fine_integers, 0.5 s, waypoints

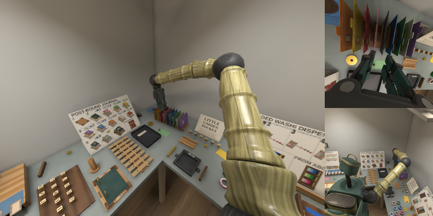R 821 -430 186, -16 -19 -97, -94 -28 21, 29. Base. Head -29 30. Camera 130 -44 634, 76 -42 -50, -49 -87 0
82144,-42959,18641,23296,-17186,-281,2859,0,0,0,-5067,5219

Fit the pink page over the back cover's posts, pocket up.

86664,-50135,17713,25115,-16361,-1322,2859,-5,0,-3,-5061,5219
